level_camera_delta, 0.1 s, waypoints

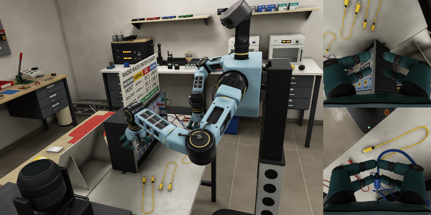R 158 700 1264, 0 100 1, -82 1 -57, 0, tips 19 -7 107, 19 7 107, -19 12 107, -19 -12 107. L -165 570 944, -14 92 36, -93 0 -36, 21, tips 19 18 109, 19 -19 109, -19 -19 109, -19 19 109. Base. Camera 1607, -3 38 92, 100 8 0

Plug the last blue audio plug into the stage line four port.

R425520441499453500501t500511491i500483485m500482485r500517486 L500500500500500499501t500500500i500500500m500499500r500501500 B500500500
